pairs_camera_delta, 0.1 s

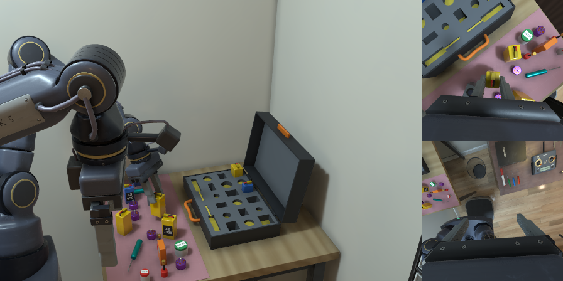R -140 124 641, -1 88 47, 12 47 -87, 110. L -162 163 1338, 31 90 31, -44 42 -79, 29. Base. Camera 1669, 0 -88 -47

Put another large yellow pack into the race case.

R: position x=+0 y=+0 z=-1 rotation rx=+0.1 ry=+0.0 rz=+0.0 | L: position x=+41 y=-28 z=-8 rotation rx=+0.0 ry=-5.3 rz=-2.8 grip=-8 | base forward=+0 left=+0 turn_left=+0.0
